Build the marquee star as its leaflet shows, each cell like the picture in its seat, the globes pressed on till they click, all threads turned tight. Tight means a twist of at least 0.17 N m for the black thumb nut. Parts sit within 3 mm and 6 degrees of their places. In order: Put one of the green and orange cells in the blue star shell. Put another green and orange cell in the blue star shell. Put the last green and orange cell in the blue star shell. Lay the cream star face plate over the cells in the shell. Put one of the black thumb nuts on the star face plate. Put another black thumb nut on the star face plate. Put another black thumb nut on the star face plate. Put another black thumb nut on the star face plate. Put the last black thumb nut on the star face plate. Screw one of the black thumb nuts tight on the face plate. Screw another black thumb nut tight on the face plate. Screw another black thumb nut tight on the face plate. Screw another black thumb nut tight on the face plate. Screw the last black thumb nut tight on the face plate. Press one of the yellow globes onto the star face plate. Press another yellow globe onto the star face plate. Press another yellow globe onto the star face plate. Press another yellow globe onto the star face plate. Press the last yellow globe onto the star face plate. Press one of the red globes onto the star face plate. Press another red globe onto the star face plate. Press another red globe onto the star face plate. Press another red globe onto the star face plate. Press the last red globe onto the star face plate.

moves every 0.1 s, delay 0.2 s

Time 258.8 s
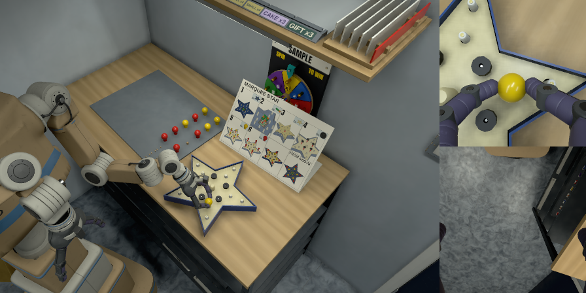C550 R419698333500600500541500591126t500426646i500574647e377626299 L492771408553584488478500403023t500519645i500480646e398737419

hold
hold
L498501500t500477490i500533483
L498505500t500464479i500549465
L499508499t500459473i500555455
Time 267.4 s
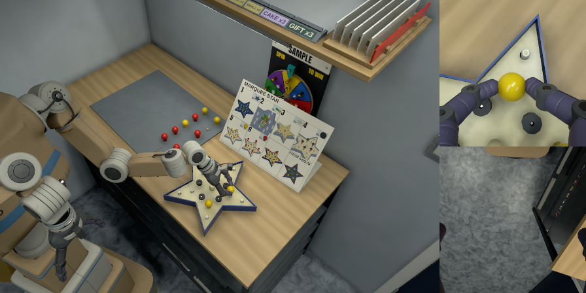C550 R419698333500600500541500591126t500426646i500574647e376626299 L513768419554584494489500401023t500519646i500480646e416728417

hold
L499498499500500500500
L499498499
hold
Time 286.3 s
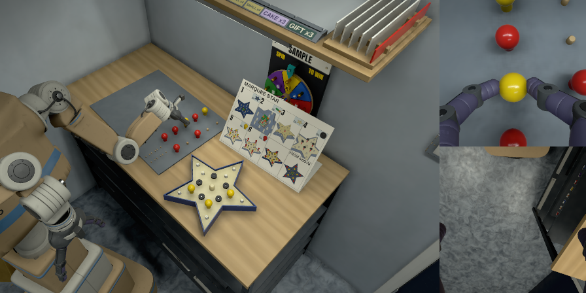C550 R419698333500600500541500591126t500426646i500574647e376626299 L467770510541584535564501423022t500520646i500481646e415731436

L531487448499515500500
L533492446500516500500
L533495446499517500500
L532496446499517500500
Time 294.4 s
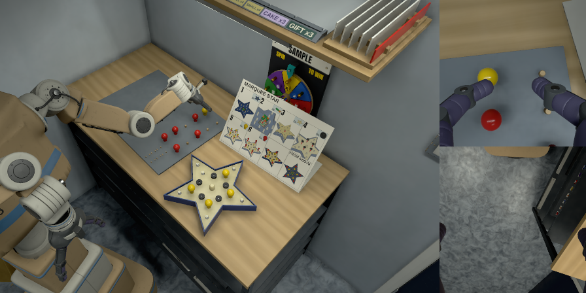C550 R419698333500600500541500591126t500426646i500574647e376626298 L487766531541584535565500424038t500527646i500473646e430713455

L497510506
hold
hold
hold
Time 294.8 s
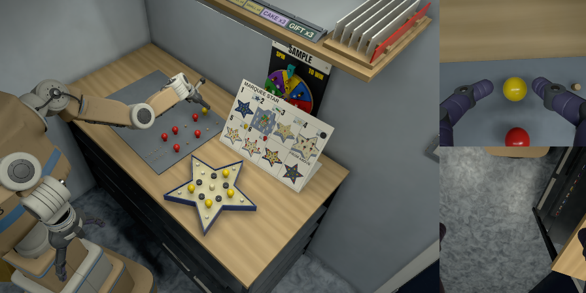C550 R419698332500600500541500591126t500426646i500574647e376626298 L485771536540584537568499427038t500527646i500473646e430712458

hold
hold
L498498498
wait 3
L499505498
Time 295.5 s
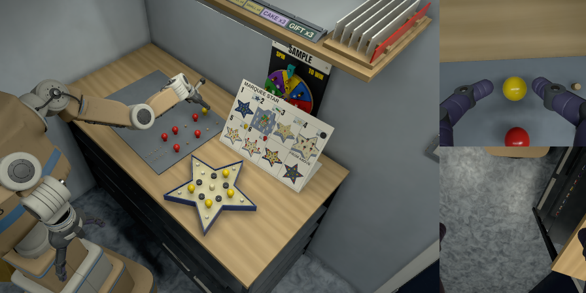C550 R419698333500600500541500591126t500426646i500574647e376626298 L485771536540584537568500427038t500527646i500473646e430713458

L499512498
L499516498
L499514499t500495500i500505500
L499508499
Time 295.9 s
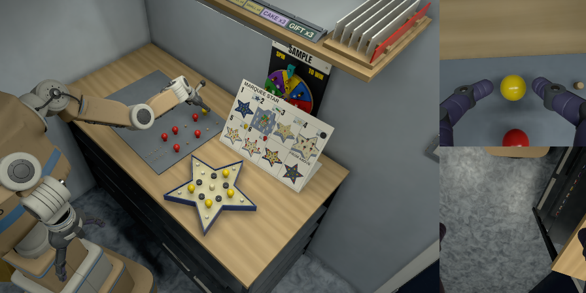C550 R419698333500600500541500591126t500426646i500574647e376626298 L486777536540584537568500427037t500527646i500473646e429713459

L498502499t500495500
Lt500495500i500505500
Lt500495500i500505500
Lt500495500
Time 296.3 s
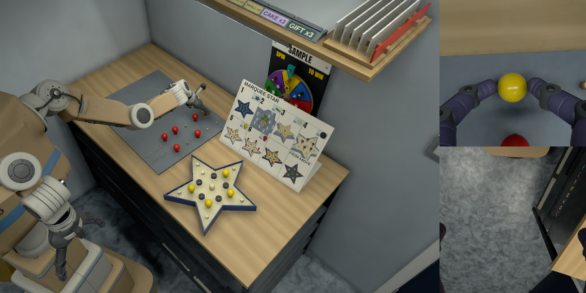C550 R419698333500600500541500591126t500426646i500574647e376626298 L486779536540584537568500427027t500521646i500478646e429713459

Lt500496499i500506498
L498497499t500492497i500514495
L498490498t500488495i500520492
L498482495500501500500t500488495
L498476481500503500500t500486495i500520493
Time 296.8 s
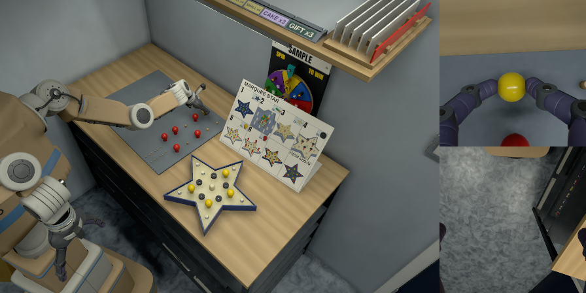C550 R419698333500600500541500591126t500426646i500574647e376626299 L485778536540584537568500427023t500519646i500480646e429713458

L499476465500505500500
L499480450500507500500t500487495
L499485440500509500500i500520492
L499490436500510500500
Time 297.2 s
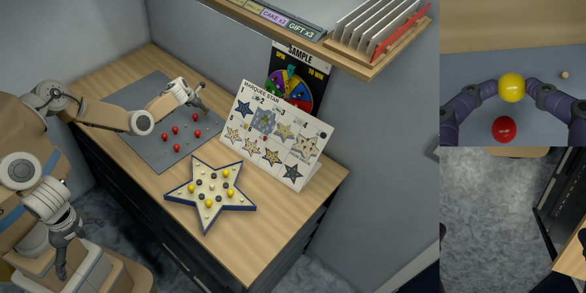C550 R419698333500600500541500591126t500426646i500574647e376626298 L485770526542584535564500423022t500518646i500480646e429718447

L499494434500512500500
L499497435500513501500
L499499435499513501500
L499499434499513500500
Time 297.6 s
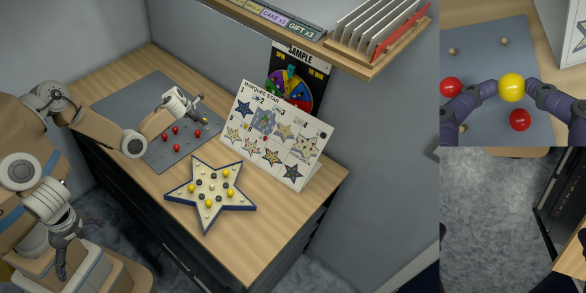C550 R419698332500600500541500591126t500426646i500574647e376626299 L485766500547583529552500415022t500518646i500480646e422726432

L499499434499512500500
L499500434500511501500
L499500435500511501500e484504473
L498500440500509500500
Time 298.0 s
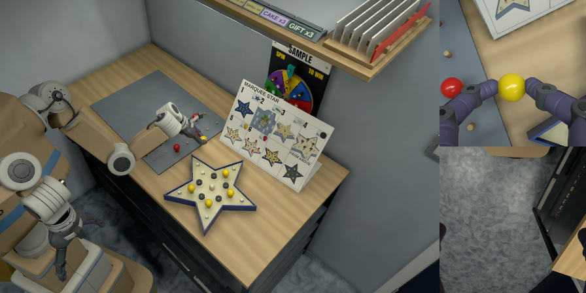C550 R419698333500600500541500591126t500426646i500574647e376626299 L486766473551584520537500407022t500518646i500480646e414730420

L498500446499507500500
L499502462499505500500
L499503475
L499502490
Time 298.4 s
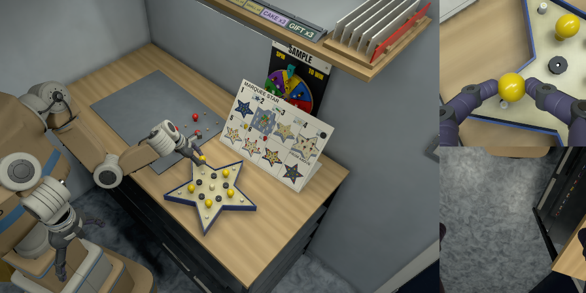C550 R419698332500600500541500591126t500426646i500574647e377626299 L485767448553584514525500403022t500518646i500480646e408730409

hold
L499498499500501500500
hold
hold
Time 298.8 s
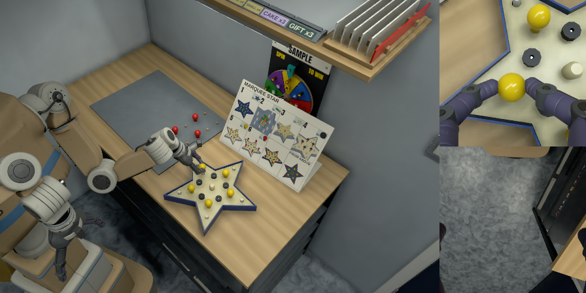C550 R419698333500600500541500591126t500426646i500574647e377626299 L486768446553584513524500403022t500518646i500480646e407730408

hold
Le497508515
Le493514529
Le491516537
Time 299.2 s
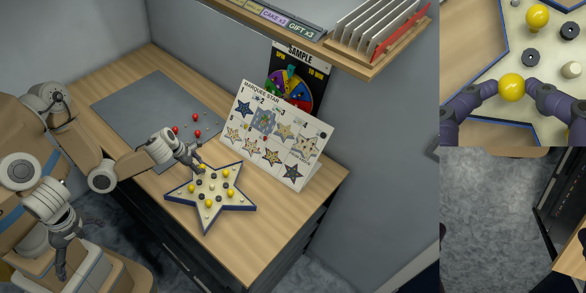C550 R419698332500600500541500591126t500426646i500574647e377626299 L486768445553584513524500403022t500518646i500480646e406731410

Le492512536
L498498500e492510537
Le493507535
Le493505530
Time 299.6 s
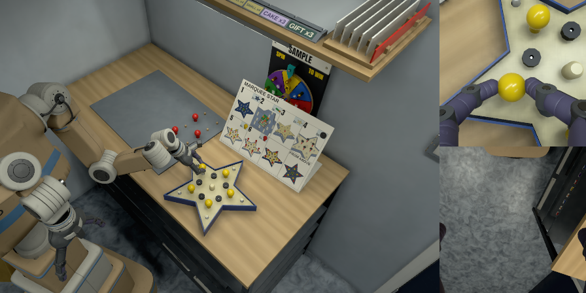C550 R419698333500600500541500591126t500426646i500574647e377626299 L486768446553584513524500403022t500518646i500480646e403736425

L498498499e494503516
L498499499e495502504
L498500499e495502496
L498502499e495501491
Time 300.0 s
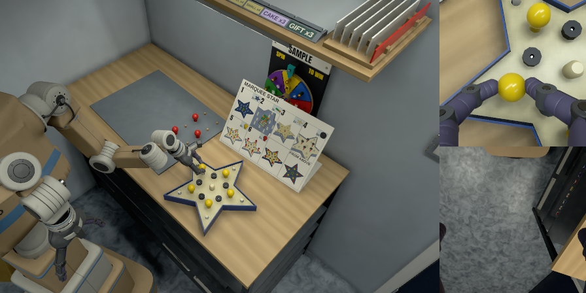C550 R419698333500600500541500591126t500426646i500574647e376626299 L485769446553584513524500403022t500518646i500480646e400738434

L498503499
L498503499
hold
L499499500
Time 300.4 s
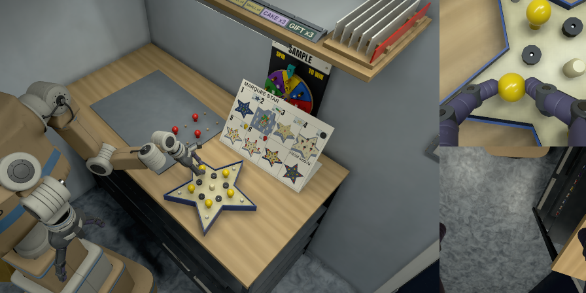C550 R419698332500600500541500591126t500426646i500574647e377626299 L485771445553584513524500403022t500518646i500480646e398739430

hold
hold
hold
L498498499
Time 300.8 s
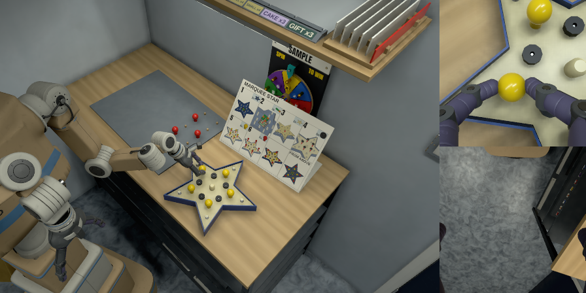C550 R419698333500600500541500591126t500426646i500574647e377626299 L485771446553584513524500403022t500518646i500480646e397739429

hold
L499497500
hold
hold
hold
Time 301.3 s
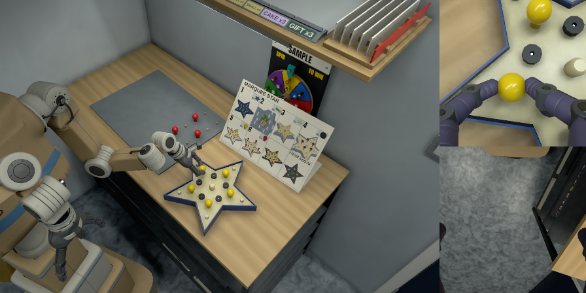C550 R419698333500600500541500591126t500426646i500574647e377626299 L485771446553584513524500403022t500518646i500480646e398739429

L498501500t500476488i500535482
L498505500t500463477i500551463
L499508500t500458471i500556453
L499509500
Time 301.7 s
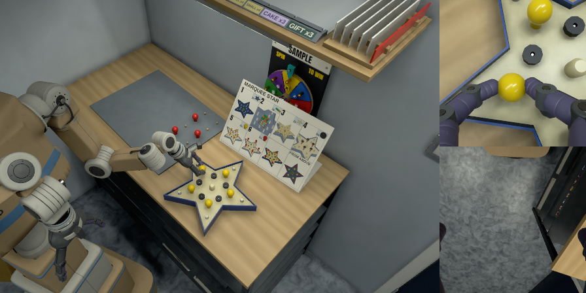C550 R419698332500600500541500591126t500426646i500574647e377626299 L485773446553584513523500403020t500517645i500481646e397739427

L498510500
L497513500
L497514500
L497514501
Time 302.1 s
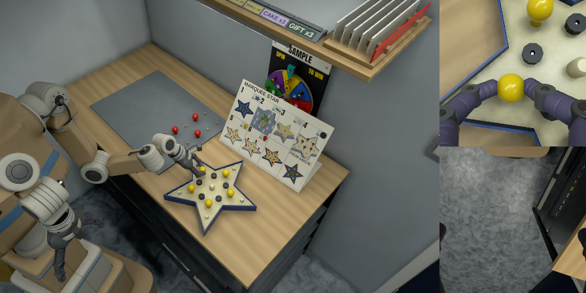C550 R418698332500600500541500591126t500426646i500574647e377626299 L486774445555583513523500403020t500516644i500480646e395739422

L497514501
hold
hold
L497508501
L497502501
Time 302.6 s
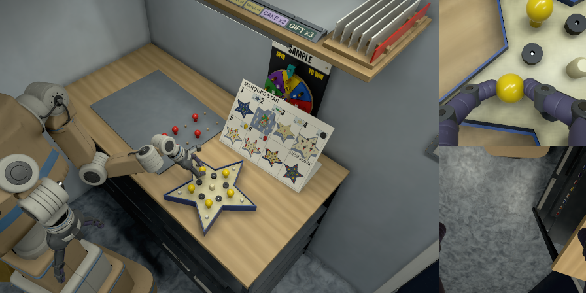C550 R418699332500600500541500591126t500426646i500574647e377626299 L486774445555582514523500403020t500516644i500480645e395739422

L497497501
L497493501
hold
L497494500
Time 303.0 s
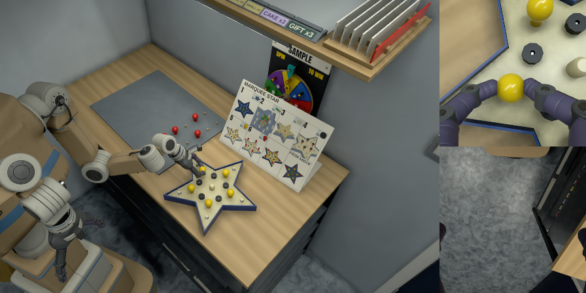C550 R419699332500600500541500591126t500426646i500574647e377626299 L486773446553584513524500403020t500517644i500480646e397739426

hold
hold
hold
hold
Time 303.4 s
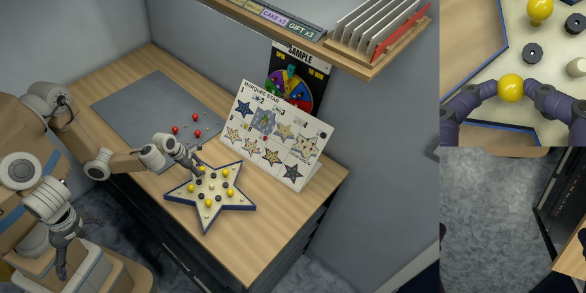C550 R419698333500600500541500591126t500426646i500574647e376626299 L485773446553584513524500403020t500517644i500480646e397739427

L499498500t500475487i500537480
L499500499t500498499i500504499
Lt500502500i500499500
Lt500504500i500497500
L498499499t500503500i500498500
